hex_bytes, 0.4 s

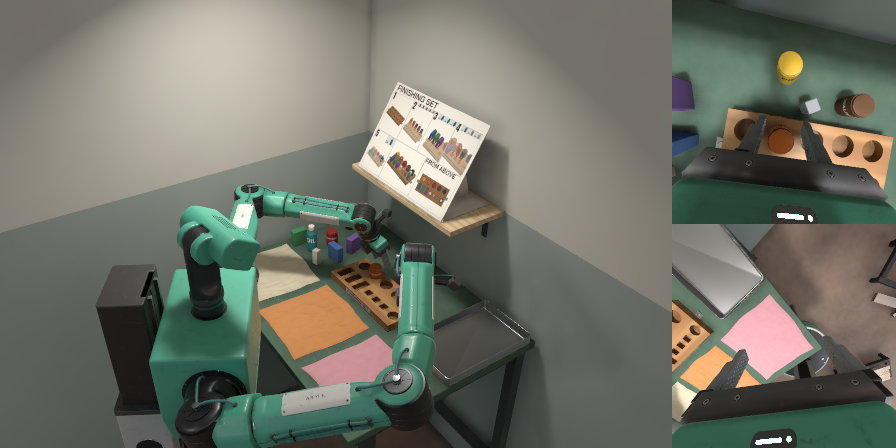R 181 1054 1172, 0 100 0, 5 0 -100, 110. L 142 1234 1708, 32 93 21, 55 0 -84, 52. Base. Camera 1321, -1 54 84, 100 1 0

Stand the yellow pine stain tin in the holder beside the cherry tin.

800800800800800800000A9F7EB9297FD7F68047B1800800800
